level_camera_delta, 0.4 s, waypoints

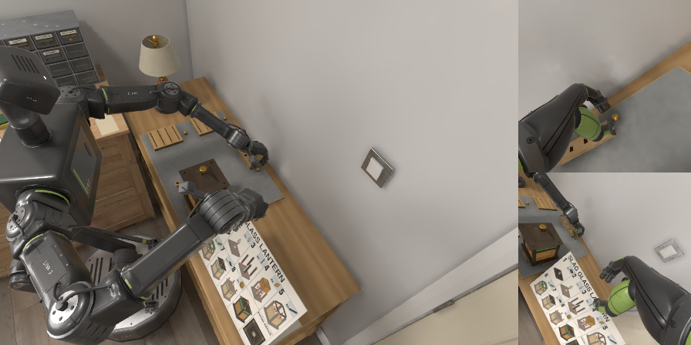R 12 697 400, 0 100 1, 51 -1 86, 41, tips 15 19 124, 24 75 126, 6 75 125, -10 41 66, -22 39 59. L 79 1078 899, 0 100 1, -87 0 -50, 26, tips 15 -27 124, 24 -68 125, 6 -67 125, -10 -40 66, -22 -39 59. Base. Camera 1130, 6 78 62, 100 -8 0

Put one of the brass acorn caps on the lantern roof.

R500500500500500500501t500500500i500501500r500500500l501500499 L504525493499501500501t500501500i500500500r500500500l500501499 B500500500
